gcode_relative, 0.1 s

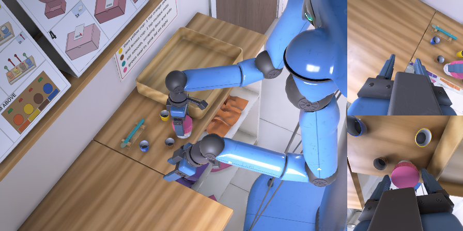R 485 -18 63, 0 0 -100, 4 -100 0, 86. L 470 215 118, 65 0 -76, 0 -100 0, 54. Base. Camera 139 1037 1554, 20 -57 -79, -97 -21 -10

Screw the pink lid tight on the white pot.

T1 G91 G1 X0.0 Y0.0 Z0.0 A0.0 B0.0 C10.5 S86.0
